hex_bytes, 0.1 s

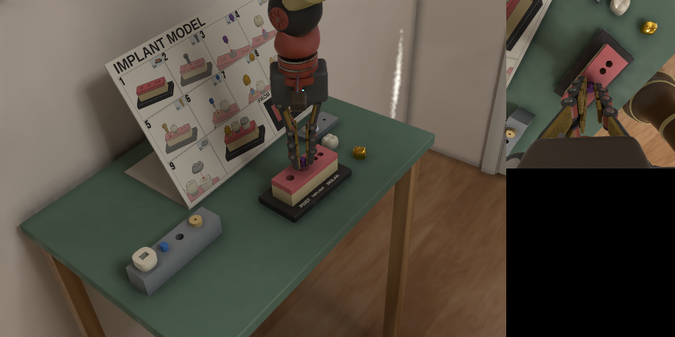R 29 658 830, 0 100 0, 100 0 -2, 11. Camera 747, -6 64 77, 100 9 0

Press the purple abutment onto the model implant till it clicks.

8097F77E57FA7FE800F10
